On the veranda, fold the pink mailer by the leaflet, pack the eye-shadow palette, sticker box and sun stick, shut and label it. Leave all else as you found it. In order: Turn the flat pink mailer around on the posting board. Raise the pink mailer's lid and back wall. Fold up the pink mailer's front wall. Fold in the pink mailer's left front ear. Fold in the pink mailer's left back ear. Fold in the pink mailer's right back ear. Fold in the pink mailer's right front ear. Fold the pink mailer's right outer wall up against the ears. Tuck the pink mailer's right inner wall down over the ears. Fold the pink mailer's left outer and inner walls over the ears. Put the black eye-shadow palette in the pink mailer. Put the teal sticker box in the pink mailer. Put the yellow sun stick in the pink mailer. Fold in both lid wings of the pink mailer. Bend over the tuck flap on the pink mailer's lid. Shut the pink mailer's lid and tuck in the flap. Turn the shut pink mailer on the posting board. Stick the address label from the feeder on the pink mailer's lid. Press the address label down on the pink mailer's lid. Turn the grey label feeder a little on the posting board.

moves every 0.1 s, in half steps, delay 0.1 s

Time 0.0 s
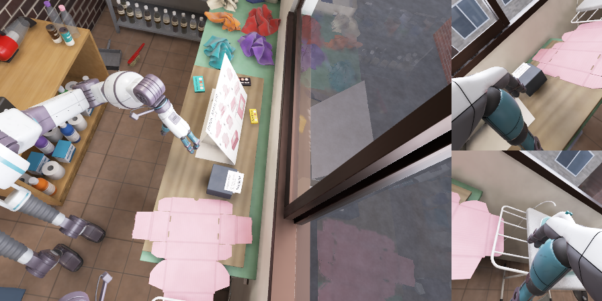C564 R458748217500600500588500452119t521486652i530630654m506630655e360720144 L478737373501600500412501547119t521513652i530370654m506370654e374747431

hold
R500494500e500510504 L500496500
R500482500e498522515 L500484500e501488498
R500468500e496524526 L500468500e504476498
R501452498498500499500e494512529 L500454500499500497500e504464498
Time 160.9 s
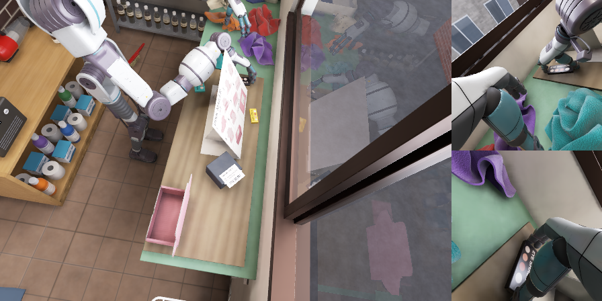C564 R548774494506594468599498511118t522490653i530627654m505629654e445749423 L539744559507600494427509568112t521508653i529376655m506376654e421728625

Rt500511503i500492502
Rt500511503m500497501
Rt500511502i500492502m500498501
Rt501513502i500491502m500498500
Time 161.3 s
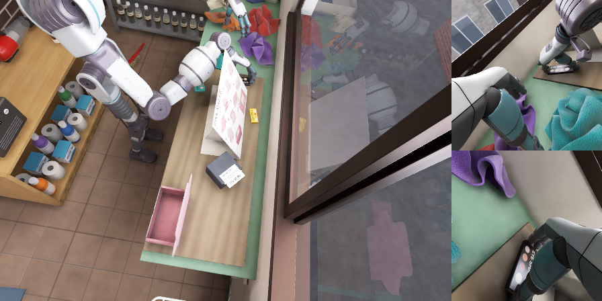C564 R548774494506594468599498511112t521493654i530625655m506625655e445749423 L539744559507600494427509568112t521508653i529376655m506376654e421728625

Rm500497500
Ri499490502
hold
hold
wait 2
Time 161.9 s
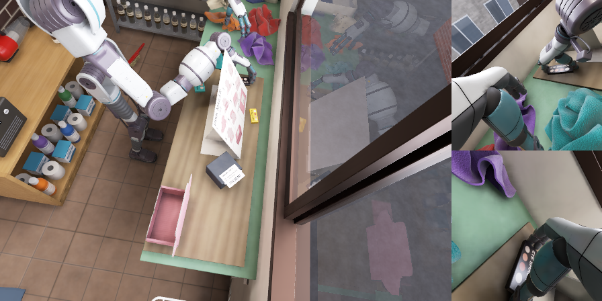C564 R548774494506594468599498511111t521493654i530625655m506624655e445749423 L539744559507600494427509568112t521508653i529376655m506376654e421728625

R500494500
R500484500
R500476500
R497472501
R482472508501496503500
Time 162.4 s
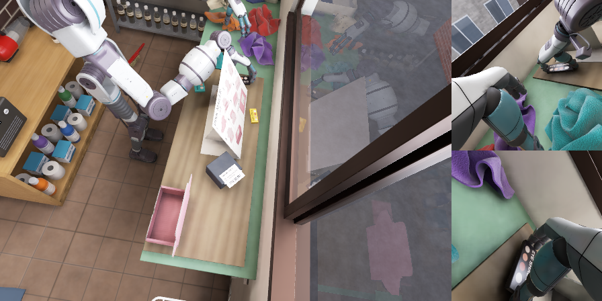C564 R548771493506594468599498511111t521493654i530625655m506624655e446749423 L539744559507600494427509568112t521508653i529376655m506376654e421728625

R466472515500490507500
R452470518499486509500e500500493
R448468518499484509500e499500490
R442466519501482510500e495502492
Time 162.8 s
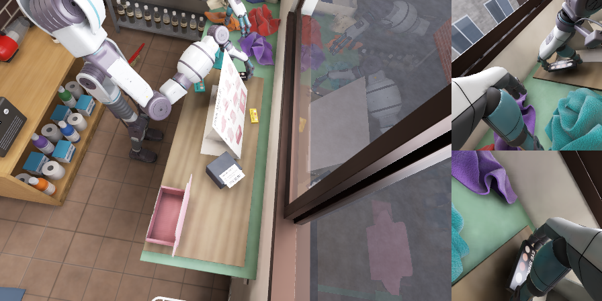C564 R540764496504595468598502519111t521493654i530625655m506624655e446749422 L539744559507600494427509568112t521508653i529376655m506376654e421728625

R438466519500482512500e494504494
R428464516502480513500e492504493
R421462511501476514500
R412462499504474516500e486504473
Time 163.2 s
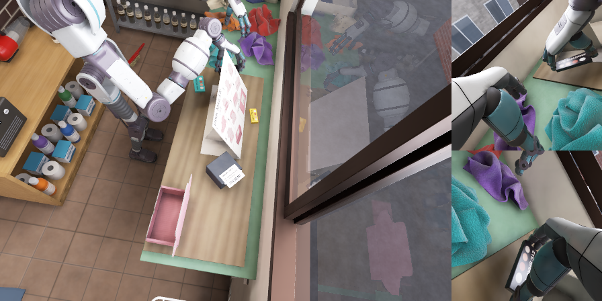C564 R527757500502595470594508533111t521493654i530625655m506624655e444750420 L539744559507600494427509568112t521508653i529376655m506376654e421728625

R407466484510472518500t502512502e498490436
R406476463517474519500e498476390
R412486441523476520500e472484379
R419496424526478522500e434498387
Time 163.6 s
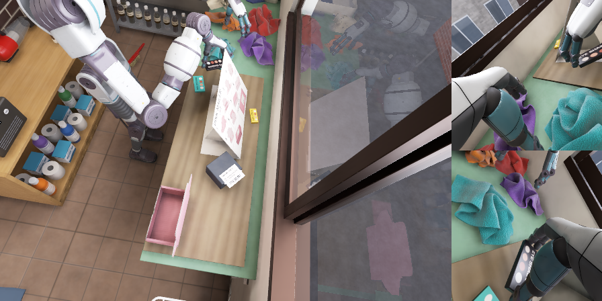C564 R507751497497597477585514551111t522493654i530625655m506624655e441747401 L539744559507600494427509568112t521508653i529376655m506376654e421728625

R423506415526480522500
R434508407526480520500
R442512401524480519500
R450516396521482519500
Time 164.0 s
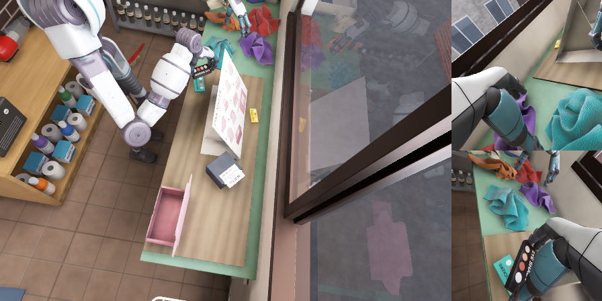C564 R492752480487599494574514566111t522493654i529625655m506624655e421746379 L539744559507600494427509568112t521508653i529376655m506376654e421728625

R456516393520484517500
R462518392520484517500
R465516391520482517500t499512502
R470514389522482518500e422442416
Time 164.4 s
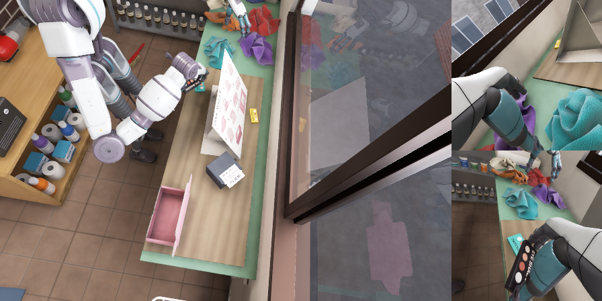C564 R482755459476597506563511577111t522493654i529625655m506624655e402736357 L539744558507600494427509568112t521508653i529376655m506376654e421728625

R474512387520484517500e429444428
R479510386518484513500e438442436
R481506387514484508500e447440441
R483498388508486498500e446436445
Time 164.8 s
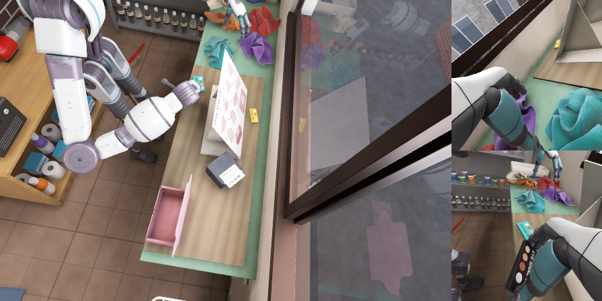C564 R476757437466593516552504585111t521493654i529625655m506624655e388724343 L539744559507600494427509568112t521508653i529376655m506376654e421728625

R485494389503486490500e444448457
R489488389501486487500e446452466
R493484389499486486500e452450467
R496482389499486486500
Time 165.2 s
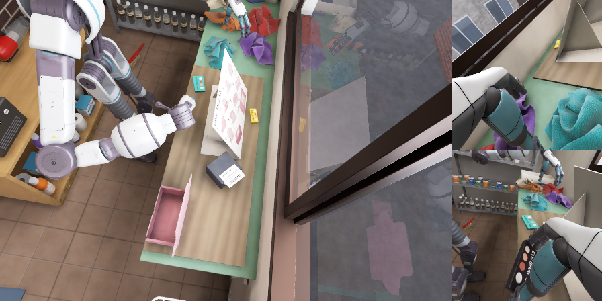C564 R473756414472595516543497590111t521493654i529625655m506624655e376713335 L539744559507600494427509568112t521508653i529376655m506376654e421728625

R498484390499486486500
R500482391500486484500
R501482392500486484500
R501484392496492484500
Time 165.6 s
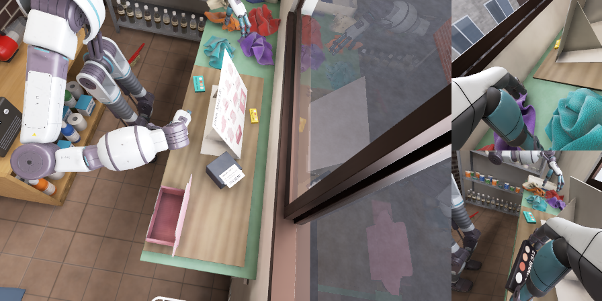C564 R472752391482597515534492594111t521493654i529625655m506624655e368703330 L539744559507600494427509568112t521508653i529376655m506376654e421728625

R502486394491496483500
R500490398490498485500
R501494401490500485500
R499496404490502485500
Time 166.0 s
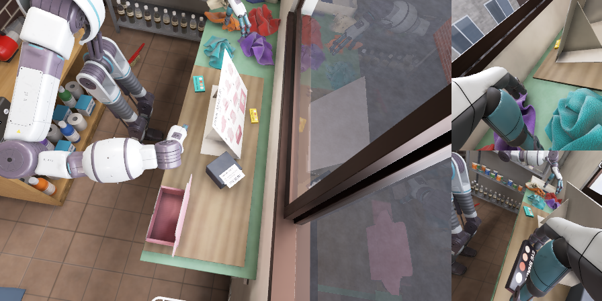C564 R473749369493599510530492595111t521493654i529625655m506624655e361697329 L539744559507600494427509568112t521508653i529376655m506376654e421728625

R498498408490500485500
R497500410490500485500
R498502413489500487500
R496504416491502488500
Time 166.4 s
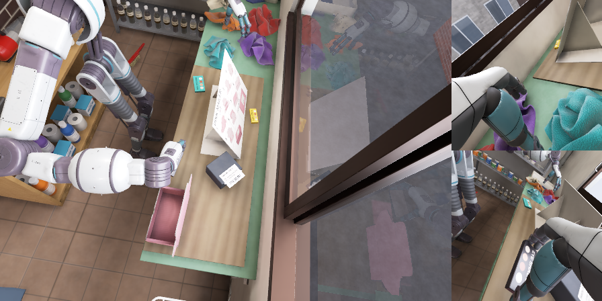C564 R473749350505600505529494595111t521493654i529625655m506624655e356698330 L539744559507600494427509568112t521508653i529376655m506376654e421728625

R497504419491502488500
R496506424491500488500
R497506426491500488500
R496506428493502489500
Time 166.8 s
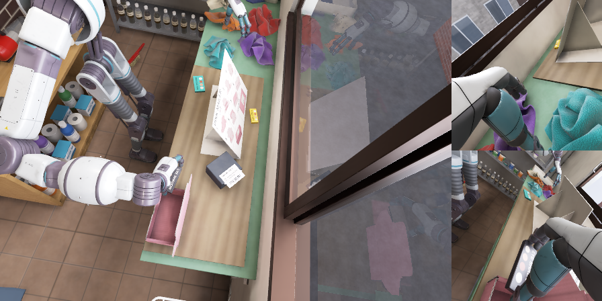C564 R472750333514599499529496596111t521493654i529625655m506624655e353700332 L539744559507600494427509568112t521508653i529376655m506376654e421728625

R496504428493502489500
R496504432493500489500
R497506435493500489500
R497506438494500490500
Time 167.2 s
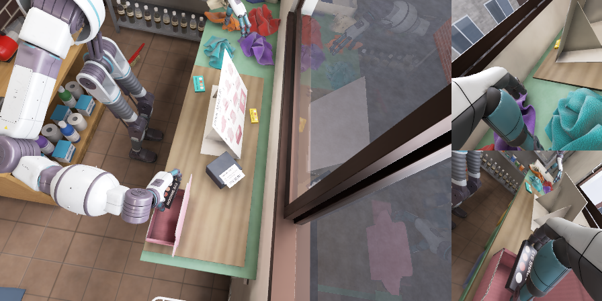C564 R471750319523597495529498596111t521494654i529625655m506624655e353702333 L539744559507600494427509568112t521508653i529376655m506376654e421728625

R498504441494500490500e501498498
R497504442493500491500t501511502
R497504447493502491500
R499502467
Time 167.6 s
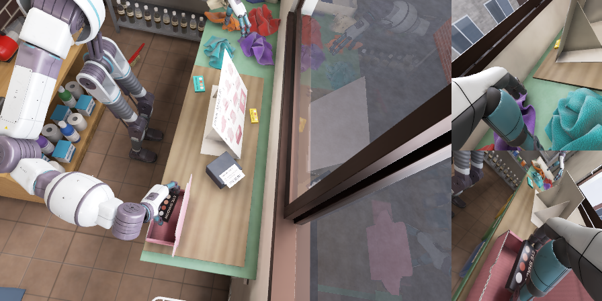C564 R471751308529595492529499596111t521493654i529625655m506624655e353702333 L539744559507600494427509568112t521508653i529376655m506376654e421728625

hold
R500500500
hold
R501502498 L502502497500502500500t500499500i500502500m500501500
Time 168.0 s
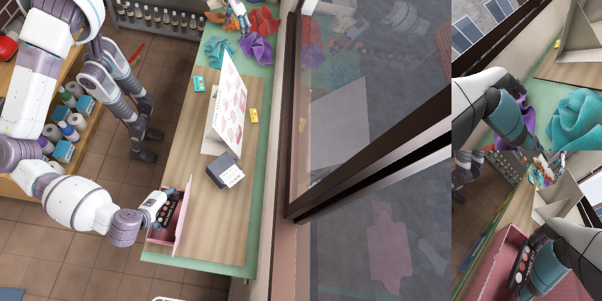C564 R471752303531595490530500595111t522493654i529625655m506624655e353702333 L539744559507600494427509568112t521508653i529376655m506376654e421728625

R509514493 L518504473502512501500t500496501i500502501
R516530489 L538506448501524503500t500499500i500501500
R515546490 L555510430502532504500
R508554495 L560512422502536504500
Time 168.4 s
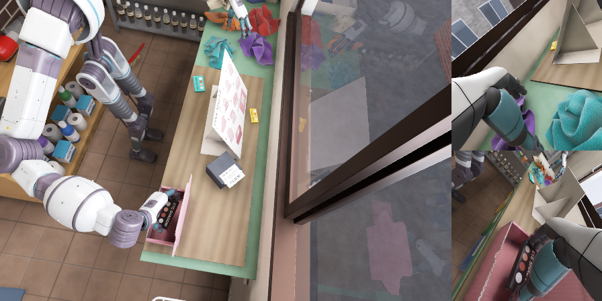C564 R472756302531595490530500595111t522493654i529625655m506624655e356703333 L543745552505600494435508576108t522506654i529378655m506377654e433728621

R500558500 L561512417502538504500
R497554501 L559510416501538505500e609504430
R497546501 L560510419501538505500e606502423
R498538499 L561510417501538503500
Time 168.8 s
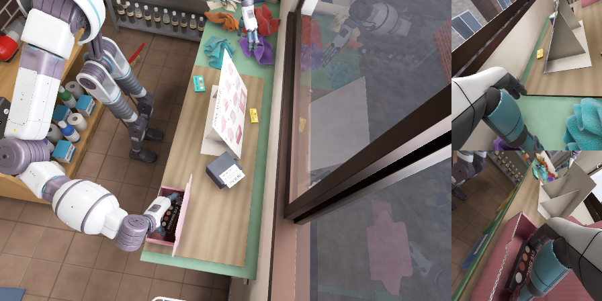C564 R473767302531595490530500595111t522493654i529625655m506624655e357707335 L556748535499600496458504591109t521507653i529378655m506377654e456728607

R500528500 L561510420501538503500
R500520500t500510502i500491502m500499500 L557510422502536504500
Rt500507502i500493502 L548508435503530502500
R500504500t500505501i500495501m500500501 L536506447502522501500
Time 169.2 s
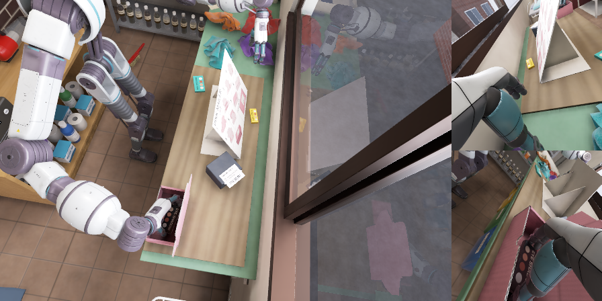C564 R473773302531595490530500595111t521493653i530625655m506624655e358709336 L567750518495600498483501599109t521507653i529377655m506377654e475724590

Rt500502500i500498500m500499500 L520502470500512500500
Rt500499500i500501500m500501500
Ri500502500m500502500
Rt500499500m500502500
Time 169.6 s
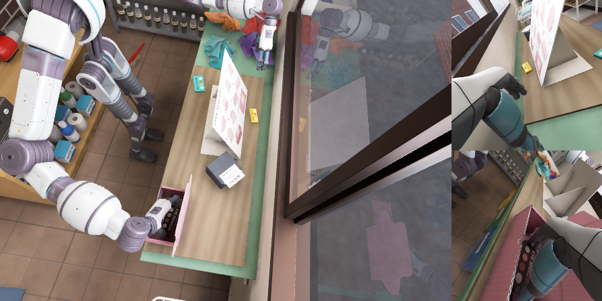C564 R473773302531595490530500595115t521491653i530626654m506625655e358709336 L571751513495600499491501600109t521507653i529377655m506377654e479723586

Ri500501500m500502500 L500500500500500500500
Rt500498500i500502500m500502500 L500500500
hold
Rt500498500
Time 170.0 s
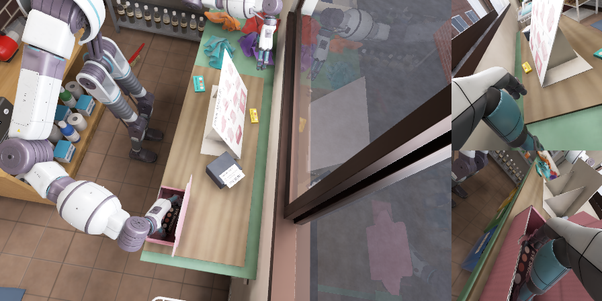C564 R473773302531595490530500595118t521489653i530628654m506628655e358709336 L571751513495600499491501600109t521507653i529377655m506377654e479723586

Rt500496499i500503499m500503499
hold
hold
Rm500501500
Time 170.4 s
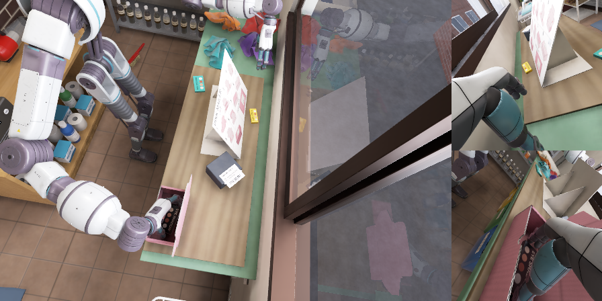C564 R473773302531595490530500595119t521486652i530630653m505630654e358709336 L571751513495600499491501600109t521507653i529377655m506377654e479723586

Rt500496498i500503498m500503498
Rt500497498
Ri500502499
hold
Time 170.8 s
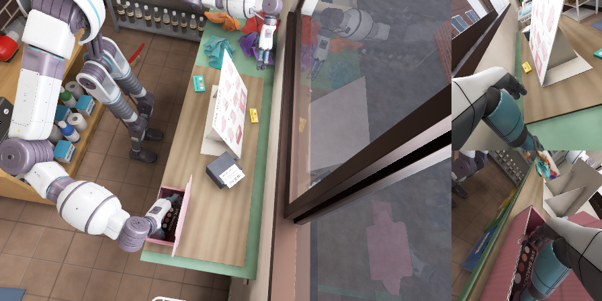C564 R473773302531595490530500595119t521483650i530633651m505633652e358709336 L571751513495600499491501600109t521507653i529377655m506377654e479723586

hold
hold
hold
Le503490511
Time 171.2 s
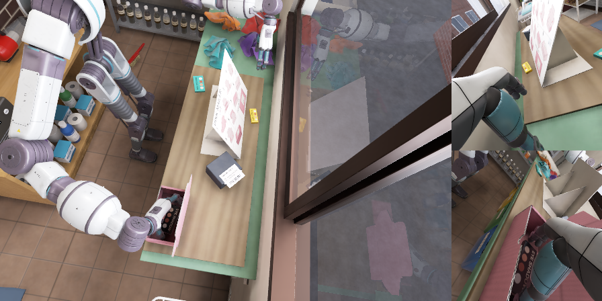C564 R473773302531595490530500595119t521483650i530633652m505633652e358709336 L571751513495600499491501600109t521507653i529377655m506377654e479723586

Le507470532
L502500501e511452548
Le513446552
Le513444549
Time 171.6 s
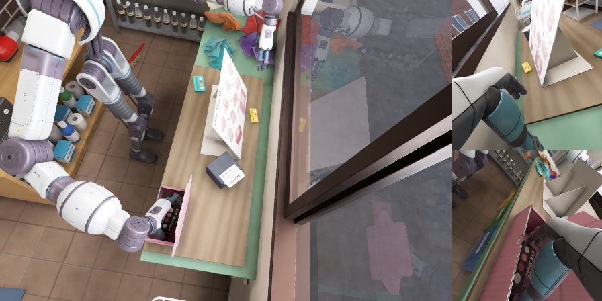C564 R473773302531595490530500595119t521483650i530633652m505633652e358709336 L571751513495600499491500600109t521507653i529377655m506377654e481715594

Le513444545
Le513442540
L497502501e514442536
Le513442533
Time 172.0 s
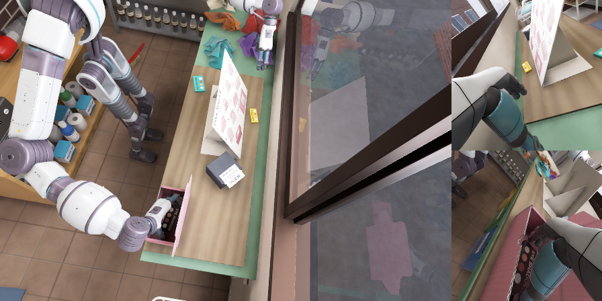C564 R473773302531595490530500595119t521483650i530633652m505633652e358709336 L571751513495600499491500600109t521507653i529377655m506377654e484703602

Le515442530
Re497494498 L500502500e515442525
Le516442521
Le515442518
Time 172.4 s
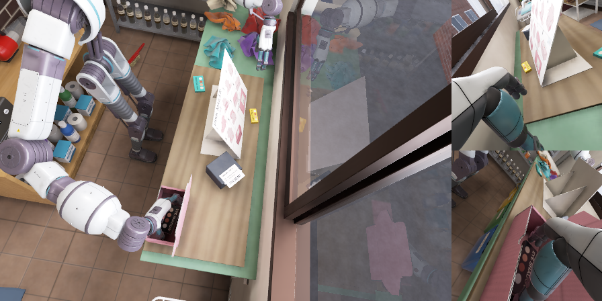C564 R473773302531595490530500595119t521483650i530633652m505633652e358708335 L571751513495600499491501600109t521507653i529377655m506377654e487691608

Le515444514
Le514444511
R500498500 Le514442508
Le515444506
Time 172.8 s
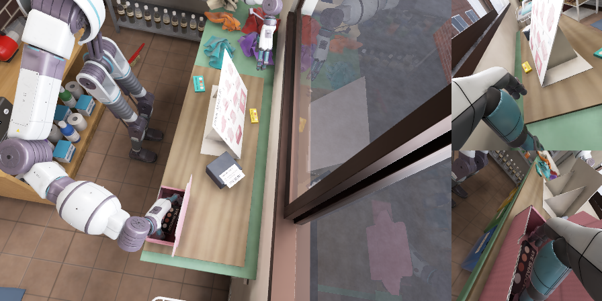C564 R473773302531595490530500595119t521483650i530633652m505633652e358708335 L571751513495600499491501600109t521507653i529377655m506377654e490679610

L499502502e514454504
L499500502e508474502
hold
hold
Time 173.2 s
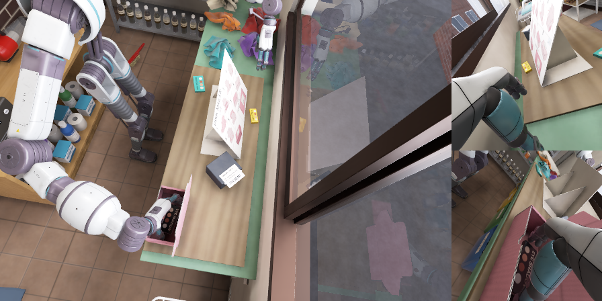C564 R473773302531595490530500595119t521483650i530633652m505633652e358708335 L571751513495600499491501600109t521507653i529377655m506377654e492673610

hold
hold
R500468500t500499500i500501500m500501500 L499502469
R500436500 L499506439
R501420498 L498506420
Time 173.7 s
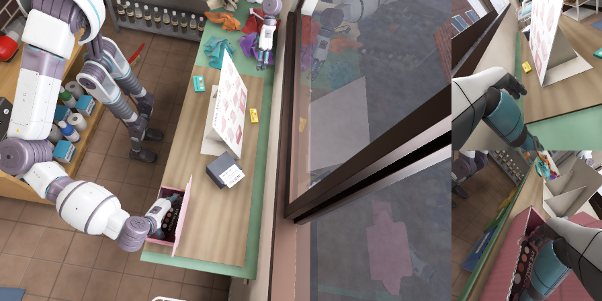C564 R473769302531595490530500595119t521482650i530634652m505634652e357706334 L571751509495600498491501600109t521507653i529377655m506377654e494674607

R500424500 L500506421500498500500e529502455
R500422500 L502506422500498500500e529500455
R501426505 L501504424e529502455
R503458534501494503500 L498508425e527508454
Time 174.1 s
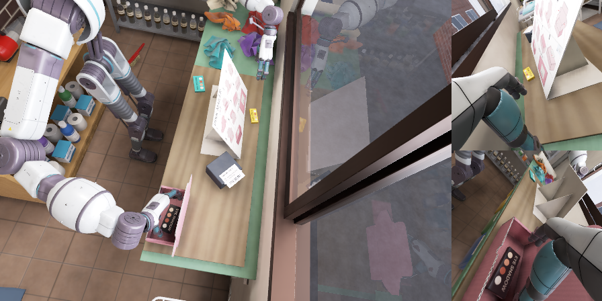C564 R473752302531595490530501595119t521481650i530634652m505634652e355701332 L571752493495600499491501600109t521507653i529377655m506377654e500675598

R507486562500488504500 L501504424e526506453
R509502580497482505500 L503500425e525502450
R507506586497482505500 L499506423500498500500
R508506588499482506500e504488493 L499506423
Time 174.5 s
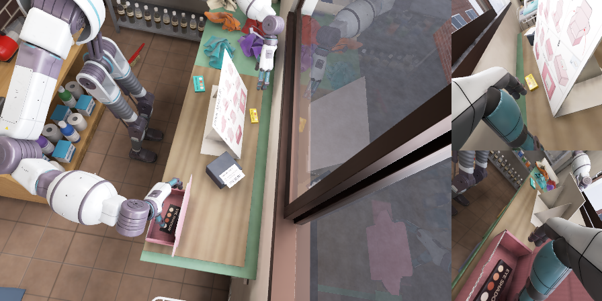C564 R474749315529595491521503598119t521481650i530634652m505634652e355700332 L570753477494600499490501600109t521507653i529377655m506377654e505676587

R508506588499482506500e510488492 L501506424
R510504589499480506500 L500504426
R510506594499480506500 L500506426
R511506595499480506500 L499508427e518502446
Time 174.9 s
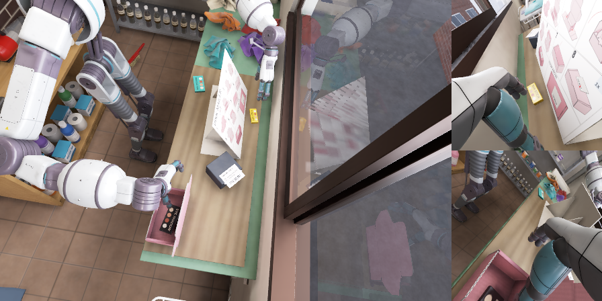C564 R476750333525596492508506600119t521482650i530634652m505634652e357698330 L570754462494600499490501599109t521507653i529377655m506377654e509677575

R510506597498480508500 L499506432
R509504598499480509500 L497506442499498497500
R510504601500478507500 L495508450
R510506606500480507500 L495508457
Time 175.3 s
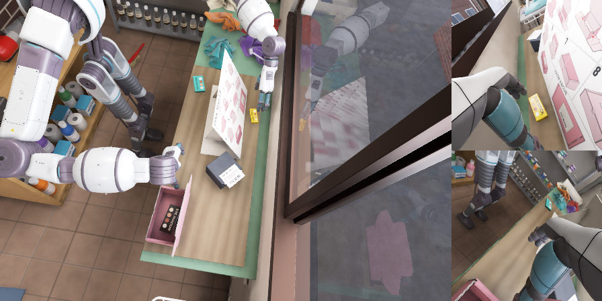C564 R478751353520598494493508599119t521482650i530634652m505634652e364695327 L570756448495600499489501599109t521507653i529377655m506377654e512678565

R510506608501482505500 L495510457500500500500
R511504607510492503500 L493508456
R511506607518502501500 L494508459e506500466
R510508606522508502500 L496504472
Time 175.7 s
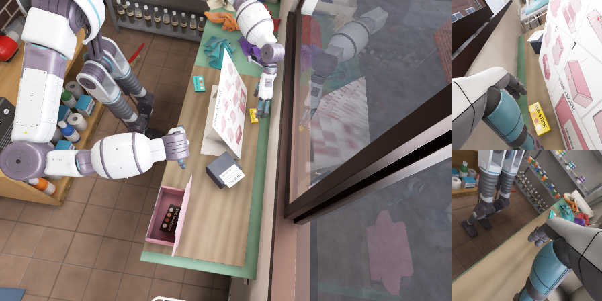C564 R481753376517598498484505599119t521482650i530634652m505634652e372701329 L568758439495600499489501599109t521507653i529377655m506377654e513679558

R510506606522510502500
R511506607523512500500
R510506608523512500500
R511508607523510500500
